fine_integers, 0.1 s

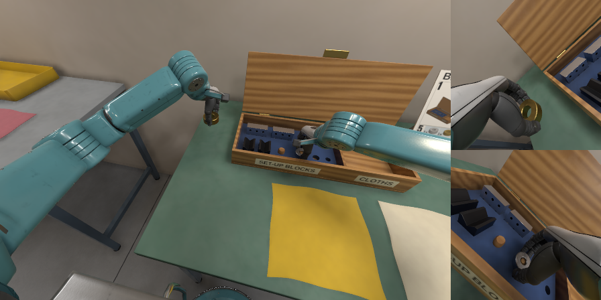R 594 -153 40, 3 1 -100, 100 5 3, 36, tips 16 20 124, 22 71 125, 4 71 125. L 617 163 123, 1 0 -100, -100 0 -1, 45, tips 15 -16 124, 21 -76 125, 4 -77 125. Base. Head 12 48. Camera 149 17 492, 66 14 -74, 21 -98 0
59448,-15322,4035,21559,22655,358,3569,1553,2025,12428,2153,7077,12537,389,7111,12520,61691,16291,12303,-22137,22189,-95,4547,1512,-1588,12415,2143,-7571,12537,370,-7699,12542,0,0,0,2111,8356

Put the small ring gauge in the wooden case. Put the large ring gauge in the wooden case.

59405,-15328,3972,21556,22653,354,3924,1553,1825,12428,2153,7277,12537,389,7411,12520,61681,16283,12419,-22132,22184,-96,3063,1657,-3578,12014,2026,-6478,12341,463,-6833,12332,-1,-1,0,2115,8349
